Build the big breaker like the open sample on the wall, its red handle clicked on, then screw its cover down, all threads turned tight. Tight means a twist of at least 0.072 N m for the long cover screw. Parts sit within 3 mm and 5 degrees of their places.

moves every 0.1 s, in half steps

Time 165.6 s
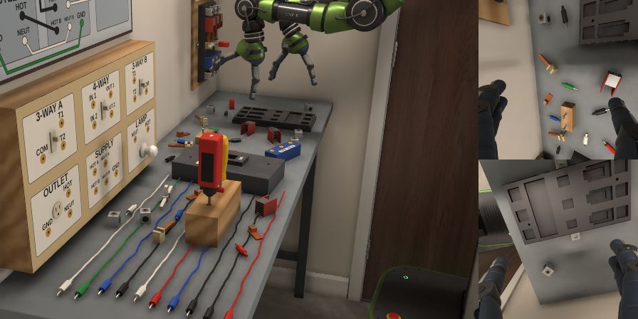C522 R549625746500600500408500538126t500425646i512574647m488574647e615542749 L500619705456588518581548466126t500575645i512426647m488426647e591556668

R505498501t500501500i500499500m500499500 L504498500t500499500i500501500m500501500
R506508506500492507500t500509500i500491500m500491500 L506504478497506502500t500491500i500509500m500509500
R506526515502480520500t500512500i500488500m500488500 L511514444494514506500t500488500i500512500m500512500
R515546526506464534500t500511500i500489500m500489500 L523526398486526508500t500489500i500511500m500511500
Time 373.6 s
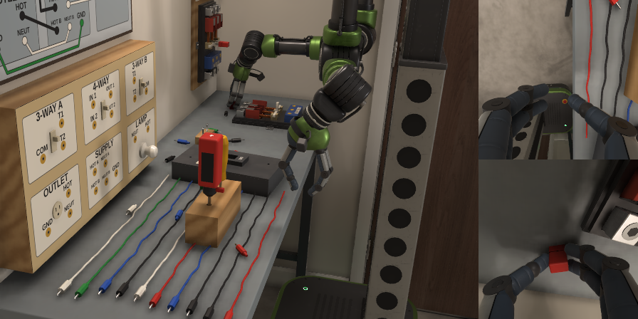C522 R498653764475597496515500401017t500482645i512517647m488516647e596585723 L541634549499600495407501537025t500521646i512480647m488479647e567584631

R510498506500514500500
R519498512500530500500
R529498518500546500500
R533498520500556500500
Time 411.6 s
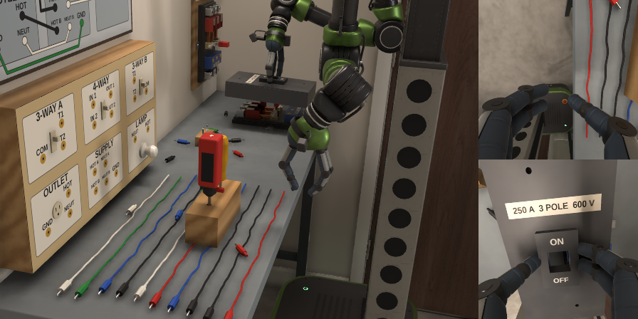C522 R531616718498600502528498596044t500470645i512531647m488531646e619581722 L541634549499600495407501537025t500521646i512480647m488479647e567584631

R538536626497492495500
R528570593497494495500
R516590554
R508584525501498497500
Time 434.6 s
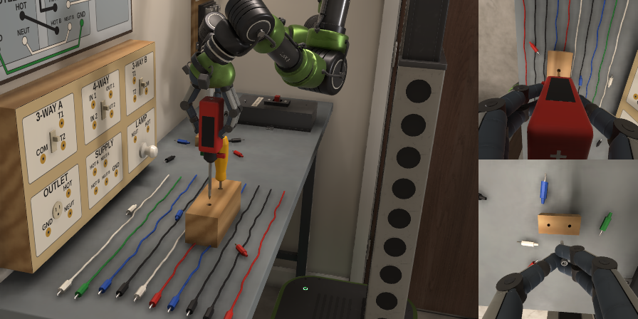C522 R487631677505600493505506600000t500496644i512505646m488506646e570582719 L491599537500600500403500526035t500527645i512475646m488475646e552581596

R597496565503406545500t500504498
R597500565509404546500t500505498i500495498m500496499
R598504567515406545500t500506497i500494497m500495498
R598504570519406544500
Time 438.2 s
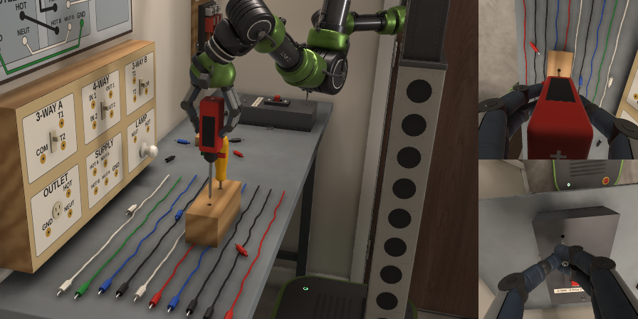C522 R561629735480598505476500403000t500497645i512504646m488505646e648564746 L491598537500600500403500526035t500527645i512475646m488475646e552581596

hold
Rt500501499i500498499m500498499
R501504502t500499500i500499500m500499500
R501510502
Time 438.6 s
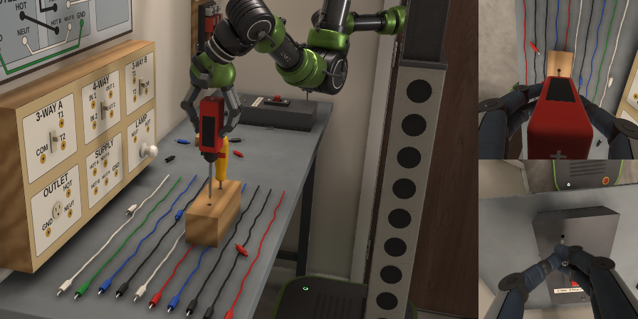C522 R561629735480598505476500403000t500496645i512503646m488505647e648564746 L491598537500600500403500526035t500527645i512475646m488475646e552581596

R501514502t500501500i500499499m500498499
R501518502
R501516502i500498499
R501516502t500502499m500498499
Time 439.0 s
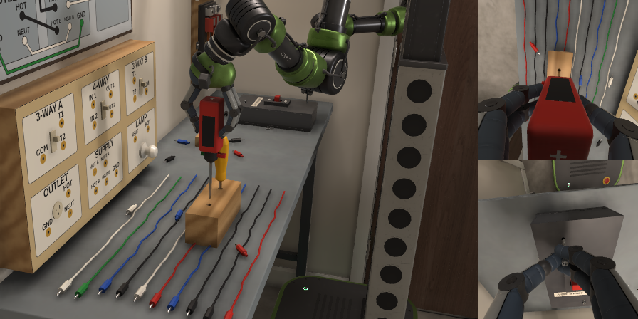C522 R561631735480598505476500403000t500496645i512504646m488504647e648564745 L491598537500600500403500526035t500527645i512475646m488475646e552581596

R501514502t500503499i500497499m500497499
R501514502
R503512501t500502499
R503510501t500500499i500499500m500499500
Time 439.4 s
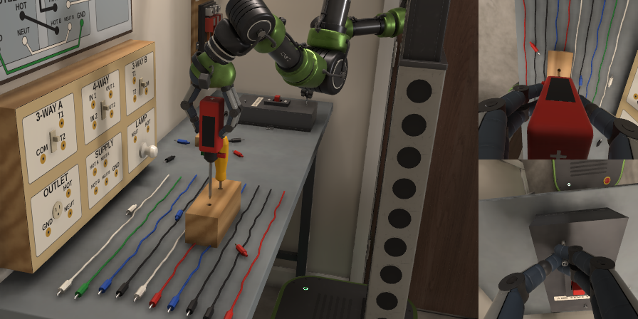C522 R561634735480598505476500403000t500497645i512503646m488504647e647565745 L491598537500600500403500526035t500527645i512475646m488475646e552581596

R503508501t500499500
Rt500501500m500499499
Ri500499499m500498499
hold
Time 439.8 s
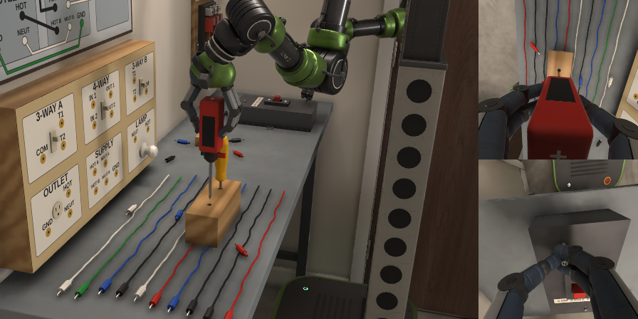C522 R561635735480598505476500403000t500496645i512504647m488504647e647565746 L491598537500600500403500526035t500527645i512475646m488475646e552581596

hold
Ri500498499
Rt500502499
hold
Ri500497499m500497499
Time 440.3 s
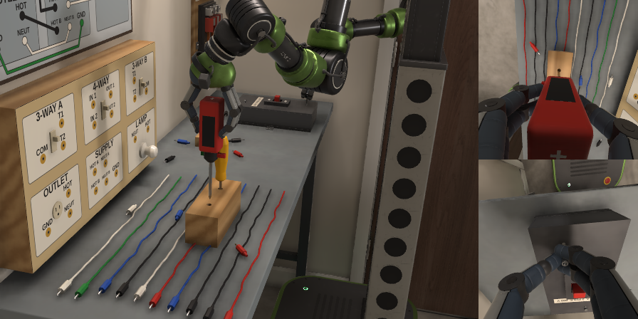C522 R561635735480598505476500403000t500497645i512504646m488505647e647565746 L491598537500600500403500526035t500527645i512475646m488475646e552581596

Rt500499500i500499500m500499500
Rt500500499m500499499 L502494503501502502500
R503506501t500494501i500505500m500505500 L500478519500510507500
R503512501t500484501i500516500m500515500 L498464539497524514500
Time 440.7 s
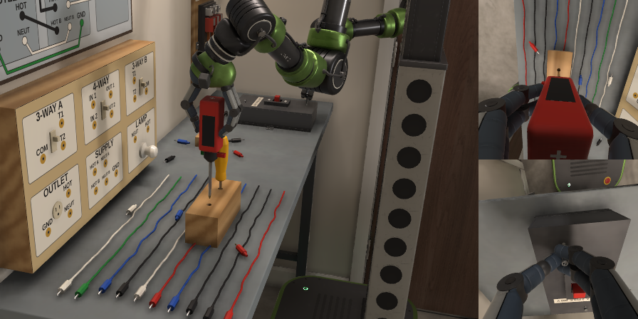C522 R561635735480598505476500403000t500495645i512504647m488505646e647565746 L491598538499600500404499527035t500527645i512475646m488475646e552581596

R503520501t500477501i500523500m500521500 L492458577491548524500
R503522501t500480500i500520500m500519500 L488466609486572534500
R503518501 L486482632478586541500
L485494639473592544500
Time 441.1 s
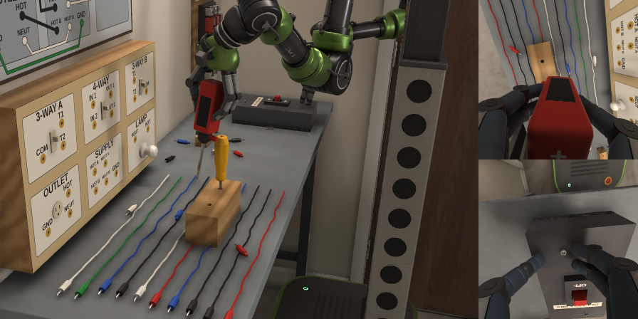C522 R561638734480598505476500403036t500472646i512526647m488525647e646565746 L489593552482598496419488558035t500527645i512475646m488475646e557583604

L485506642467594543500
L485514642462594541500
L485520639457592537500
L488522635453592535500
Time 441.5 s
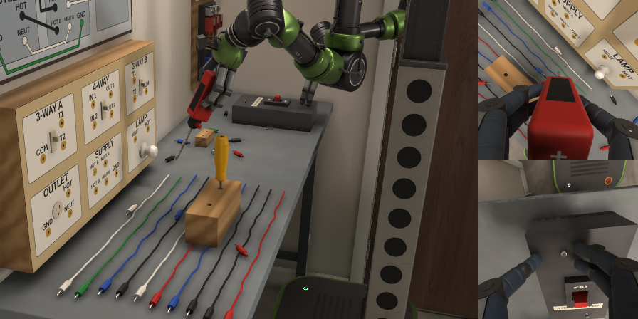C522 R561639735480598505476500403040t500471645i512528647m488528647e646565746 L485594575456590492463490592035t500527645i512475646m488475646e568585620

L490522632450592530500
R501496502 L491522629447592525500
R501486502 L493520625445590521500
R503476501 L493518621444590519500
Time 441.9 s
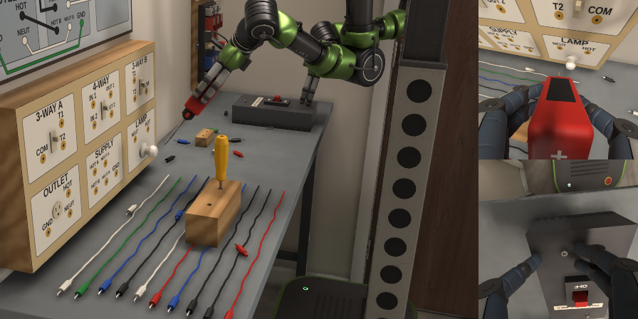C522 R561638735480598505476500403040t500471645i512528647m488528647e647565746 L483598597440579494514518597035t500527645i512475646m488475646e580583627

R509468499 L497516616442590516500
R524466502499504498500 L498514613441590514500
R567472507498512492500 L500512609441590514500
R611486515495524487500 L503512606441590514500
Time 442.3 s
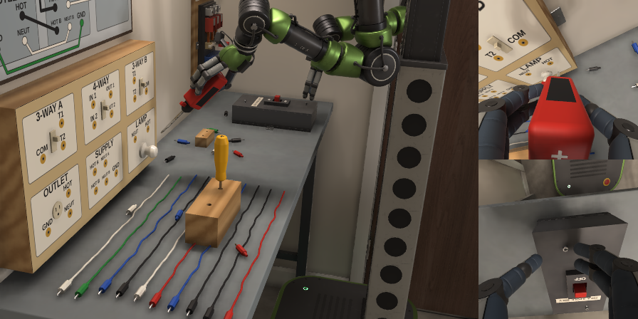C522 R565633735481598505474500404040t500471645i512528647m488528647e649562748 L482601616432573502554550568035t500527645i512475646m488475646e589582623

R641510518492534479500 L505508602441588514500
R647538519489542474500 L507506598441588514500
R629574514489540474500 L511504596442586516500
R606610506490534480500 L513504595440588517500
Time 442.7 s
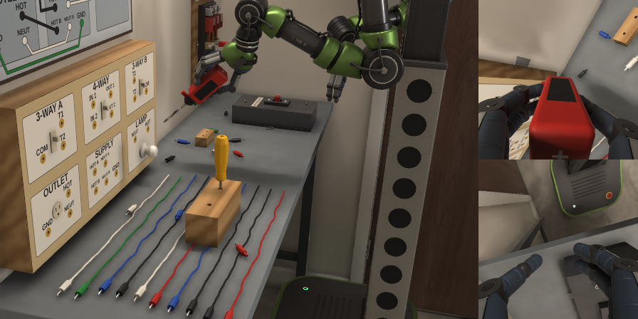C522 R588638738494600502454499411040t500471645i512528647m488528647e659553749 L483602633429569513571569514035t500527645i512475646m488475646e590582615

R574640500495520487500 L514504594440588517500
R547656497e461538509 L515502596439588518500
R522664498e433554536 L517500599440586520500
R510664501e424562525 L519498603438586521500
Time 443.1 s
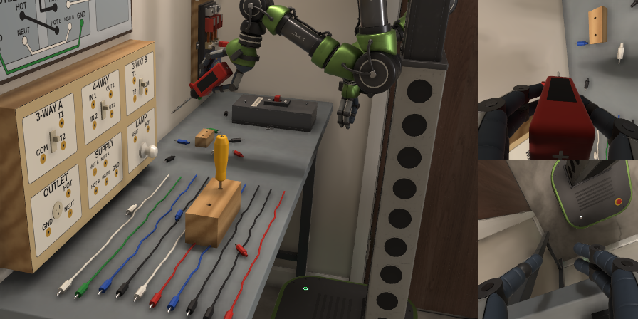C522 R598662738500600500447500415040t500471645i512528647m488528647e656557745 L486603649431569524555571456035t500527645i512475646m488475646e586582607

R503642501e431558497 L520496604437586519500
R502614499 L523494601437586519500
R501568497 L525490600436584517500
R501534497 L527488600437584515500
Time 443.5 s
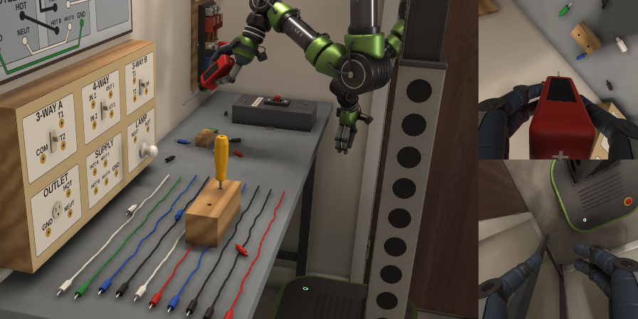C522 R598683738500600500447500416040t500471645i512528647m488528647e646566745 L489603666438572531516551415035t500527645i512475646m488475646e578583605

L528486605435584513500
L529484606436586510500
L530482608436588506500
L531482610437588503500
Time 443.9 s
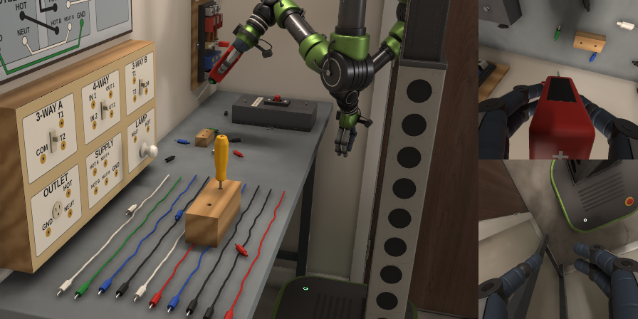C522 R599684738500600500446500416040t500471645i512528647m488528647e645566745 L494601684449580531468516407035t500527645i512475646m488475646e568585613

L532480609438590497500
L532478609440590494500
L532476609443592487500
L533476611446592483500
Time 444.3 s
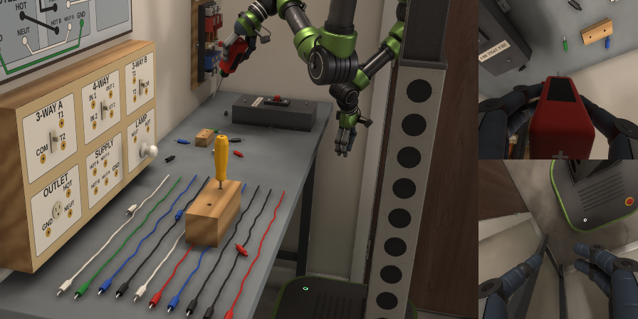C522 R599684738500600500447500416040t500471645i512528647m488528647e645566745 L499598702465591523426489434035t500527645i512475646m488475646e562584628

L534478612451594480500
L533480611454594478500
L533484611460596472500
L533488606466594471500
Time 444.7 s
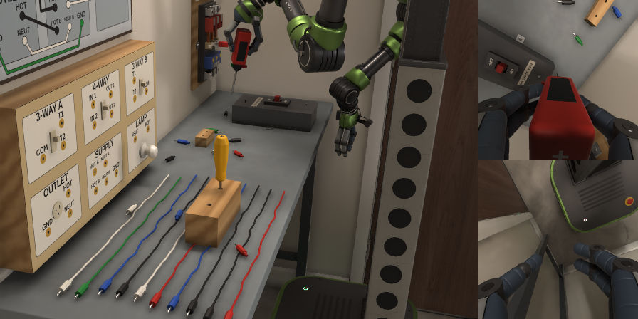C522 R599684738500600500447500415040t500471645i512528647m488528647e645566745 L505596721487599509402488485035t500527645i512475646m488475646e556580645

L526504587475578473500
L519520563483558480500
L511522533492534486500
L505514513
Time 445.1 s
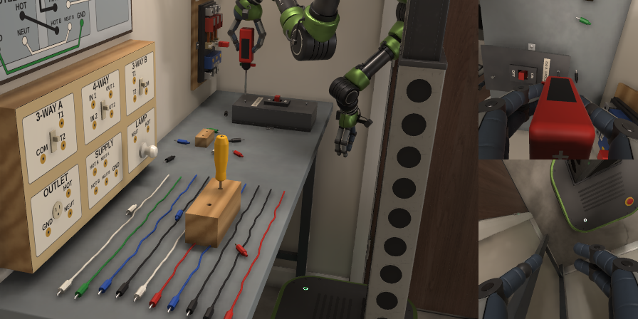C522 R598684739500600500447500415040t500471645i512528647m488528647e645566745 L509598733502600498403502523035t500527645i512475646m488475646e552576655

L503502501
hold
hold
hold
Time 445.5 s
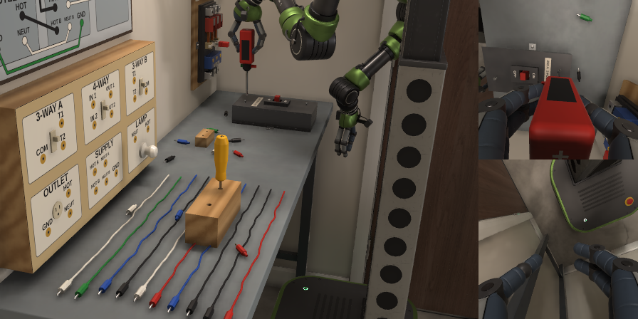C522 R598684738500600500447500415040t500471645i512528647m488528647e645566745 L510599734503600499403503525035t500527645i512475646m488475646e552576655

hold
hold
L500498493
hold
hold
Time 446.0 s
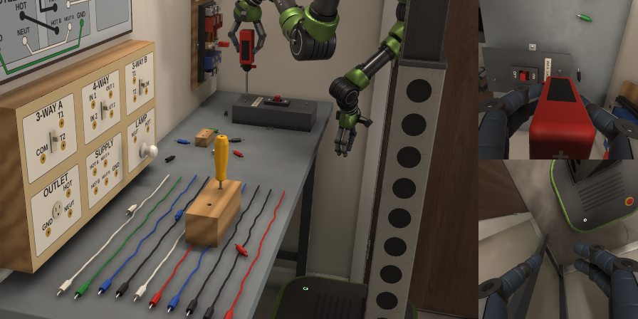C522 R598684738500600500447500415040t500471645i512528647m488528647e645566745 L510599733503600499403503525035t500527645i512475646m488475646e552576655

hold
hold
L502498499499500503500
L505506497501500506500
L506512499502500508500
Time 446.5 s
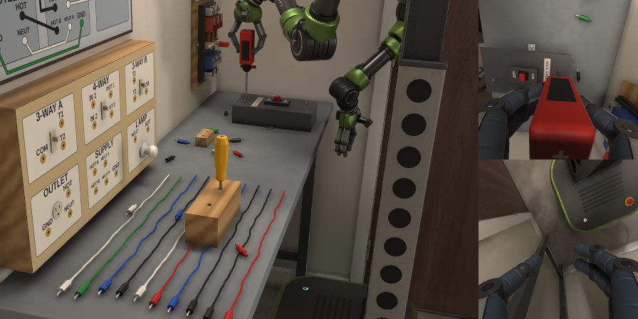C522 R598684738500600500447500415040t500471645i512528647m488528647e645566745 L510599733501600499403501525035t500527645i512475646m488475646e553576655

L507516496
L503514498
L502514496
L501514497
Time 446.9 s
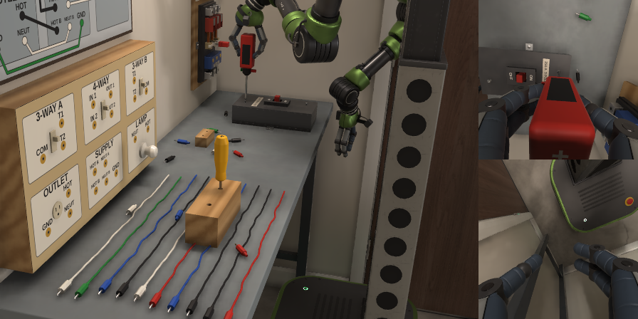C522 R599684738500600500447500415040t500471645i512528647m488528647e645566745 L510602733499600499403499525035t500527645i512475646m488475646e554577653

L501514497
L502514496
hold
L502510496
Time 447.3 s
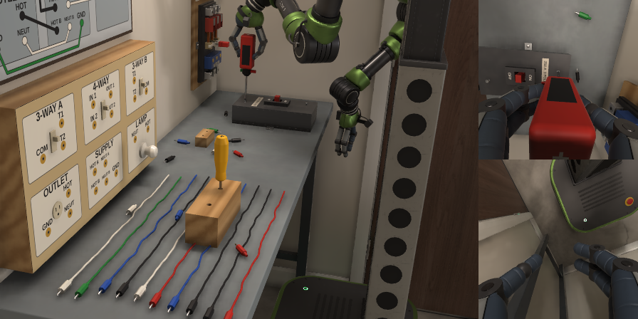C522 R599684738500600500447500415040t500471645i512528647m488528647e645566745 L510603733499600500403499525035t500527645i512475646m488475646e554577652

hold
L501508497
hold
hold
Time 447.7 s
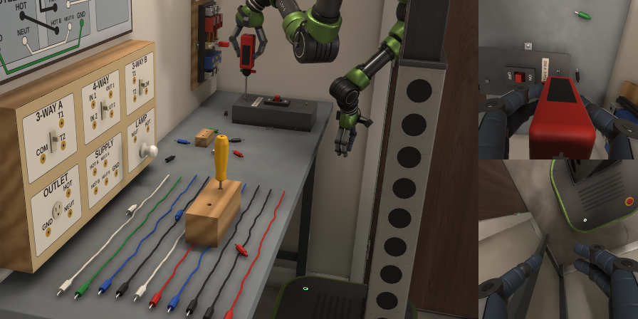C522 R599684738500600500447500415040t500471645i512528647m488528647e645566745 L510603734499600500403499525035t500527645i512475646m488475646e554577652

L501510495
hold
L501508495
L500508496499502498500
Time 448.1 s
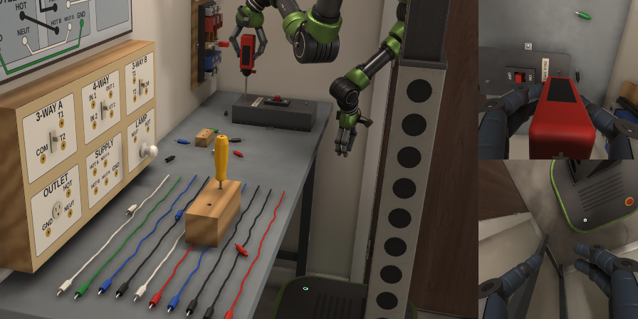C522 R599684738500600500447500415040t500471645i512528647m488528647e645566745 L510603733499600500403499525035t500527645i512475646m488475646e554577652

hold
hold
hold
L502510496
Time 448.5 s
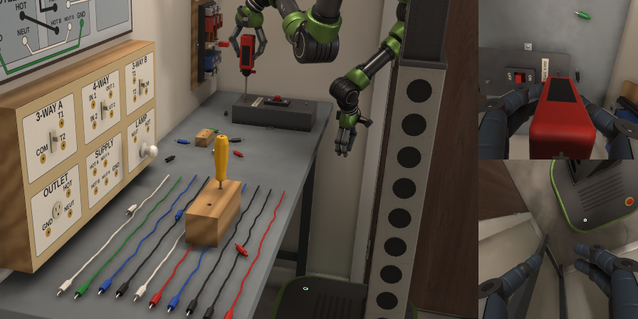C522 R599684738500600500447500415040t500471645i512528647m488528647e645566745 L510603733499600500403499526035t500527645i512475646m488475646e554577652

hold
L502508496
hold
hold
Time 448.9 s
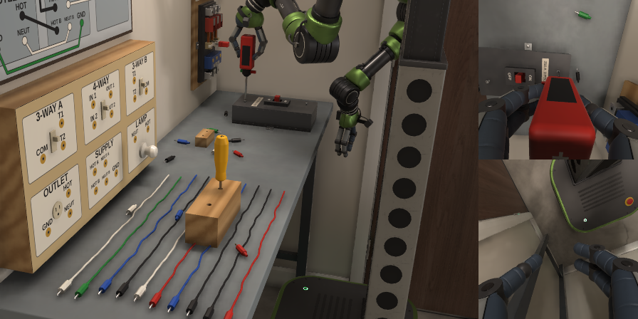C522 R599684738500600500447500415040t500471645i512528647m488528647e645566745 L510603734499600500403499526035t500527645i512475646m488475646e554577652

L500510496
hold
L501508495
hold
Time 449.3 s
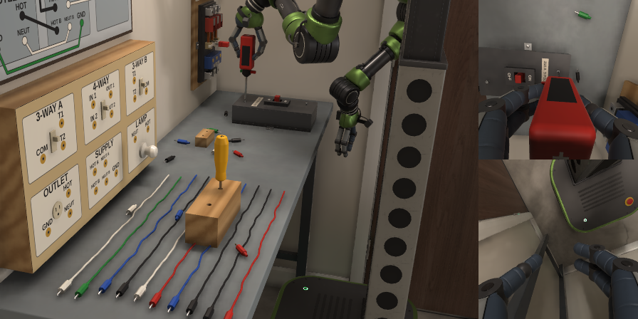C522 R599684738500600500447500415040t500471645i512528647m488528647e645566745 L510603733499600500403499526035t500527645i512475646m488475646e554577652

hold
L501510497
hold
hold
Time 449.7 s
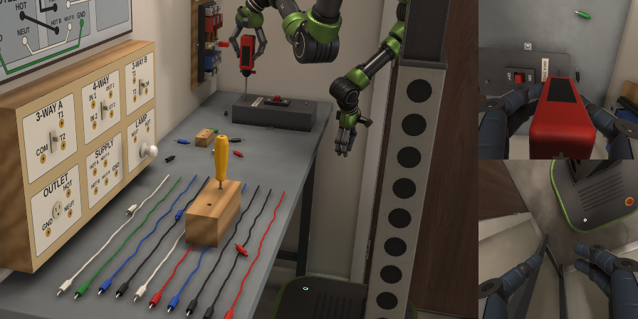C522 R599684738500600500447500415040t500471645i512528647m488528647e645566745 L510603734499600500403499526035t500527645i512475646m488475646e554577652

L501508495
hold
L501508495
hold
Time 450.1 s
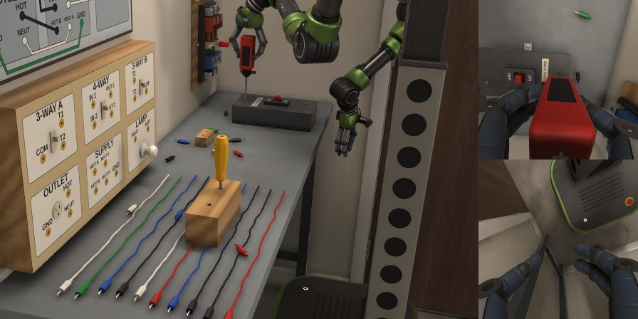C522 R599684738500600500447500415040t500471645i512528647m488528647e645566745 L510603733499600500403499526035t500527645i512475646m488475646e554577652

L502510496500502500500
hold
hold
hold
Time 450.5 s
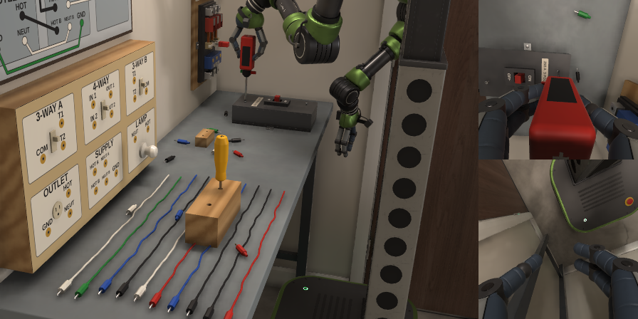C522 R599684738500600500447500415040t500471645i512528647m488528647e645566745 L510604733498600500404498527035t500527645i512475646m488475646e554577652

L500508496
hold
L500508496
hold
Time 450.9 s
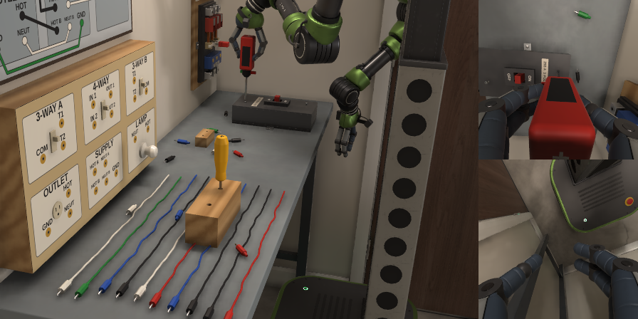C522 R599684738500600500447500415040t500471645i512528647m488528647e645566745 L510604733498600500404498526035t500527645i512475646m488476646e554577652

L501510497
hold
L501508497
hold
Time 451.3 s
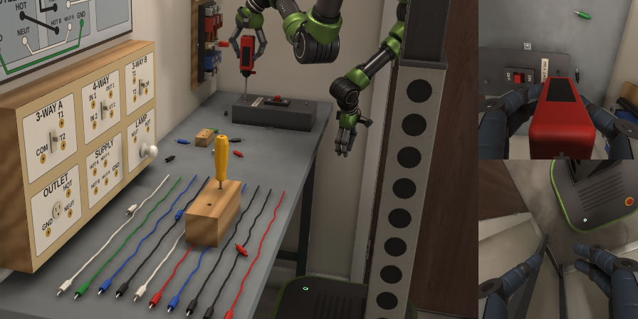C522 R599684738500600500447500415040t500471645i512528647m488528647e645566745 L510604733498600500403498525035t500527645i512475646m488476645e554577652

hold
hold
L502510496
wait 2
L502508496
hold
L501508497499504498500
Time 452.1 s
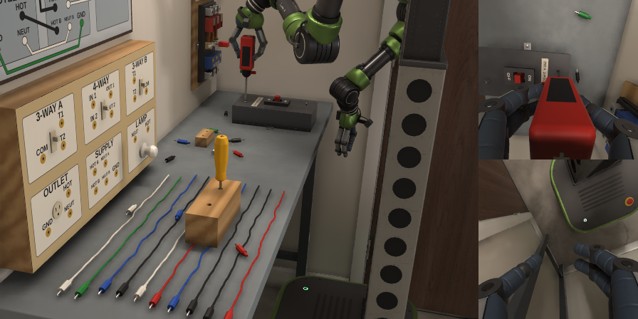C522 R599684738500600500447500415040t500471645i512528647m488528647e645566745 L510604733498600500403498526035t500528645i512475645m488476645e554577652

L501510497
hold
hold
L501508495
hold
L501508495499504498500
hold
L502510496
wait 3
L502484496
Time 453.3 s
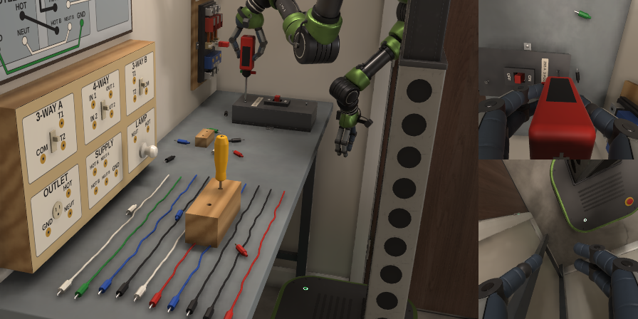C522 R599684738500600500447500415040t500471645i512528647m488528647e645566745 L510604733498600500403498526035t500528645i512475645m488476645e554577652

L507458496499504498500
L539432495499510498500
L577410496500518500500t500462481i500528489m500527489
L622410494503526501500
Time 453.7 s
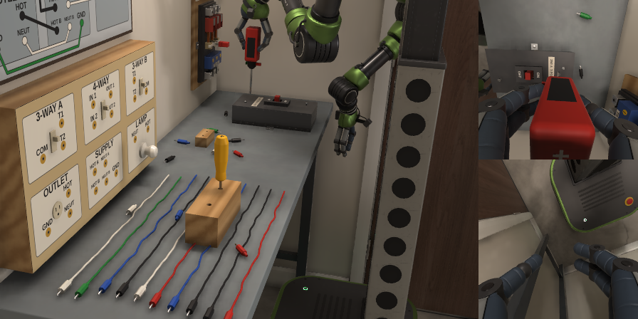C522 R598684739500600500447500416040t500471645i512528647m488528647e645566745 L517594733499600500405499531035t500528645i512475646m488476646e555577653

L650454490500530500500
L661482492499532498500
L660496495499532498500t500464483i500529489m500529489
L656508495499532498500
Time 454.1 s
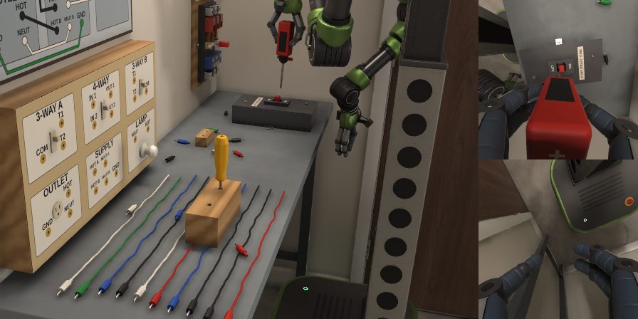C522 R599684738500600500447500415040t500471645i512528647m488528647e645566745 L543591732498600500412499548035t500527645i512474646m488475646e563579650

L648520493499530498500
L613538493499522498500
L573548494501514497500
L534542494
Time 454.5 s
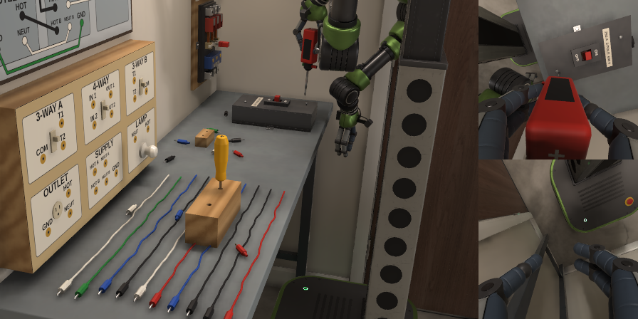C522 R599684738500600500447500415040t500471645i512528647m488528647e645566745 L561597732499600499419499558035t500527645i512474646m488475646e568580646

hold
hold
hold
hold
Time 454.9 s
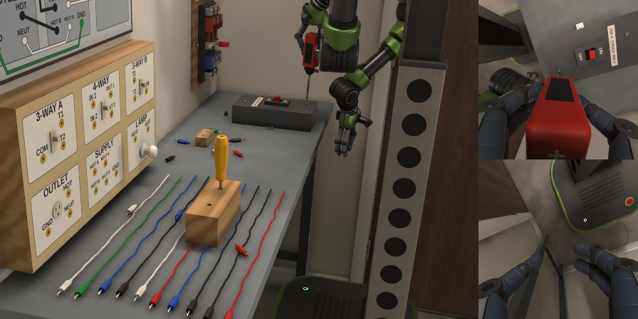C522 R599684738500600500447500415040t500471645i512528647m488528647e645566745 L561599732500600500419500559035t500527645i512474646m488475646e569581644

hold
L499500498
L496506500498500497500
L496512500
L496514500
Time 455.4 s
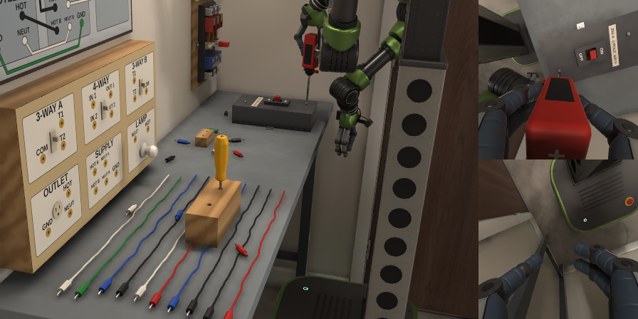C522 R599684738500600500447500415040t500471645i512528647m488528647e645566745 L561600732501600499419501558035t500527645i512474646m488475646e568581644

L497514499
L499514498
L501512497
L501512497
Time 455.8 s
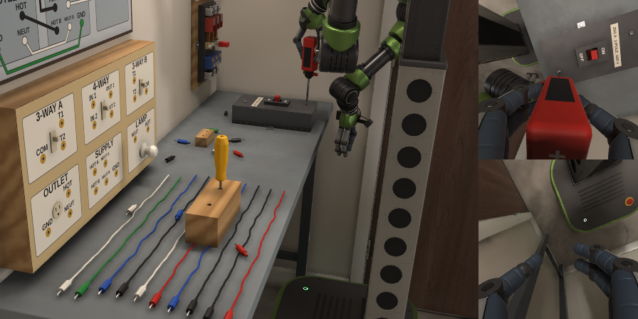C522 R599684738500600500447500415040t500471645i512528647m488528647e645566745 L561602732501600499419502559035t500527644i512474646m488475646e568581644

L501514497
hold
L498510497
hold
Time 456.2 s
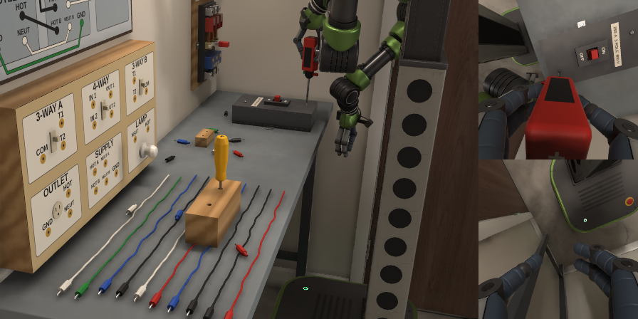C522 R599684738500600500447500415040t500471645i512528647m488528647e645566745 L561602732501600499419501559035t500527644i512474646m488475646e568581644

L498508497
hold
hold
hold
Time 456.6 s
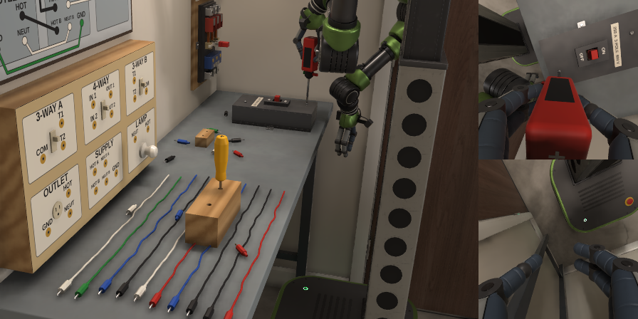C522 R599684738500600500447500415040t500471645i512528647m488528647e645566745 L561603732501600499419502559035t500527644i512474646m488475646e568581644

L501510497
L501508497498502501500
hold
L500508496
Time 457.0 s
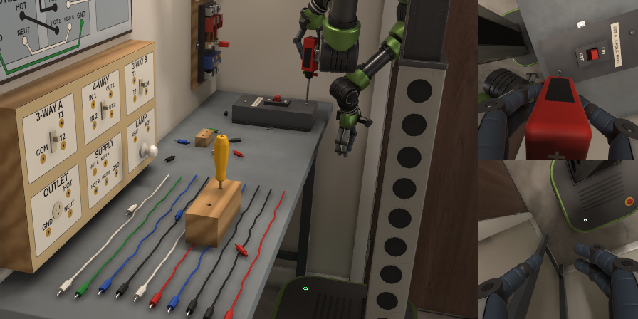C522 R599684738500600500447500415040t500471645i512528647m488528647e645566745 L561603732501600498419502559035t500527644i512474646m488475646e568581644

L500510496500500500500
hold
hold
L498508497
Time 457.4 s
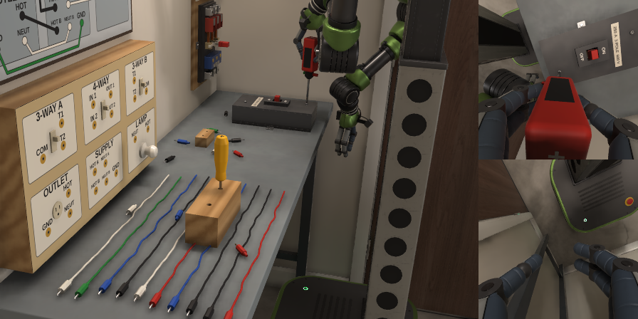C522 R599684738500600500447500415040t500471645i512528647m488528647e645566745 L561603732501600499419502559035t500527644i512474646m488475646e568581644

hold
hold
L501508497
hold
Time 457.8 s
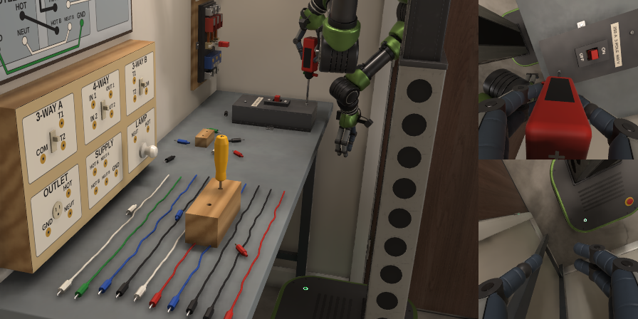C522 R599684738500600500447500415040t500471645i512528647m488528647e645566745 L561603732501600499419502559035t500527644i512474646m488475646e568581644

L500510496
hold
hold
hold
